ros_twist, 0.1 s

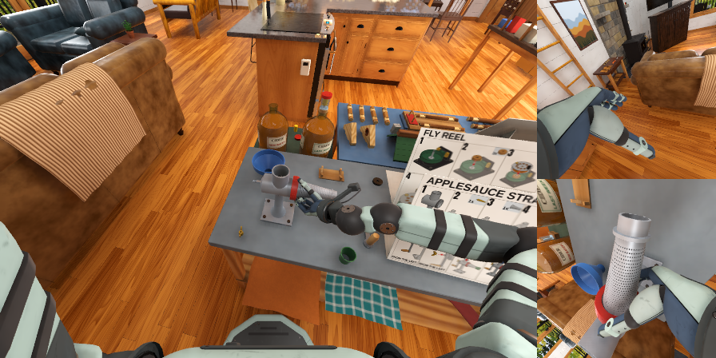R 511 -96 169, 77 63 6, 8 -1 -100, 81, tips 13 -11 103, 19 89 104, 5 89 105, -8 34 55. L 407 444 571, 40 28 -87, 57 -82 0, 81, tips 13 10 103, 18 -89 104, 3 -89 105, -11 -90 102. Base. Head 0 50. Camera 131 -1 679, 64 0 -77, 0 -100 0

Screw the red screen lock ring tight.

right_twist: {linear: {x: 0.004, y: 0.009, z: 0.003}, angular: {x: 0.00, y: 0.00, z: 0.00}}
right_gripper: {position: 0.081}
right_thumb: {thumb_x: 0.000, thumb_y: 0.035, thumb_z: 0.010}
right_index: {index_x: 0.001, index_y: -0.016, index_z: 0.005}
right_middle: {middle_x: 0.000, middle_y: -0.011, middle_z: 0.000}
right_ring: {ring_x: 0.000, ring_y: 0.000, ring_z: 0.000}
left_twist: {linear: {x: 0.000, y: 0.000, z: 0.000}, angular: {x: 0.00, y: 0.00, z: 0.00}}
left_gripper: {position: 0.081}
left_thumb: {thumb_x: 0.000, thumb_y: 0.000, thumb_z: 0.000}
left_index: {index_x: 0.000, index_y: 0.000, index_z: 0.000}
left_middle: {middle_x: 0.000, middle_y: 0.000, middle_z: 0.000}
left_ring: {ring_x: 0.000, ring_y: 0.000, ring_z: 0.000}
cmd_vel: {linear: {x: 0.000, y: 0.000}, angular: {z: 0.00}}
head: {pan: 0.00, tilt: 0.00}
